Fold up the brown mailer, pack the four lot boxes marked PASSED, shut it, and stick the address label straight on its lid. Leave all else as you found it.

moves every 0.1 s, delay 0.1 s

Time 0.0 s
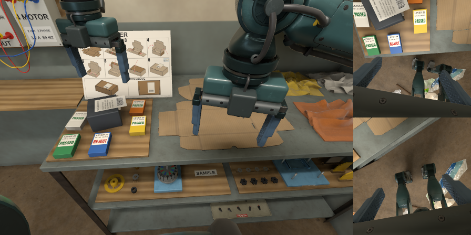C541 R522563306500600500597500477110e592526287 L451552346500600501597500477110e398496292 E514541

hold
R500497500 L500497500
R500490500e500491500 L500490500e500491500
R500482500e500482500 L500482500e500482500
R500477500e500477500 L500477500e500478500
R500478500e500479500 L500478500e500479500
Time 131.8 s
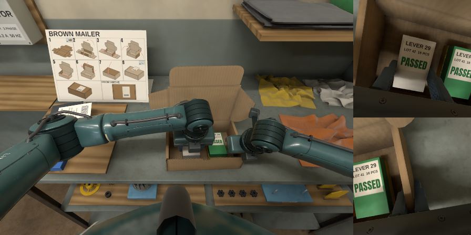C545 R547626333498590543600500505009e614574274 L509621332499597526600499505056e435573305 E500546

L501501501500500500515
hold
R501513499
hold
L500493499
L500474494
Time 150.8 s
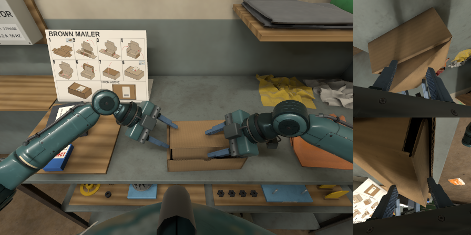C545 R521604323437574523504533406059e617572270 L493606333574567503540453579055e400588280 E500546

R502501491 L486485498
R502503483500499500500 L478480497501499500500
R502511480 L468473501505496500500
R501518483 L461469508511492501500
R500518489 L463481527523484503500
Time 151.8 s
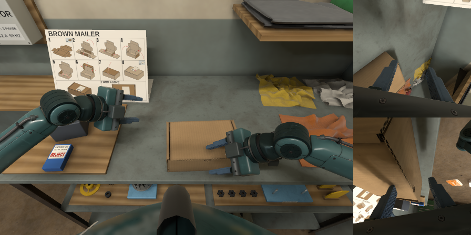C545 R521613315436574523505533406061e620573263 L463593354548551571516415551055e386588262 E500546

R500499500 L447506511512463506500e530542470
R501487503497500499500 L439509496503459504500e527532474
R501478510496500499500 L434510485497458502500e523523481
R502480522492501498500 L434511478493458501500e521517489
R503488531489501497500 L445511478493464501500e517512496
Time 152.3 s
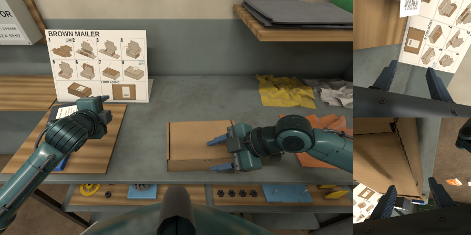C545 R522607318438576520505529404061e618571269 L432596353486545588490411544055e398603250 E500546

R504491536487500497500 L470507487495479500500
R505492535487500498500 L491503496498493500500
R505491535488500498500
R504493529490500497500
R501496516 L500501500
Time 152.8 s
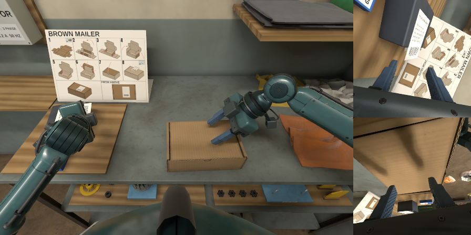C545 R524602337441581502505506400061e606571285 L421598348464550579479413545055e401605250 E500546

hold
R501500500500501500500
hold
L498505503504499502497
L493514508514498506500
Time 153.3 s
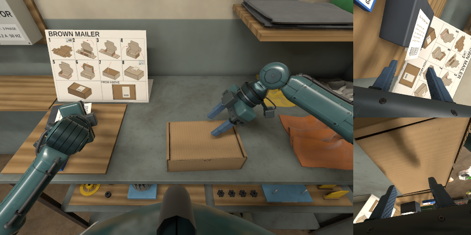C546 R525601339442582500505503400061e606570286 L421598348464549579479413544055e401605249 E500546

L490518513519498509500
L491514516514499507497e509508486
L491507518508500504500e512507497
L491503518503500501497
L492501515501500500500
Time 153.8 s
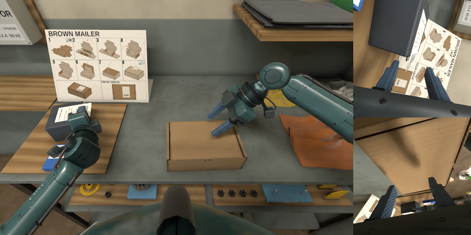C546 R525601339442582500505503400061e606570286 L416605356458526587489403523047e405608244 E500546

L496500508
L499500502
hold
hold
R500500500500500500467 L500500500500500500460
L500500500500500500460
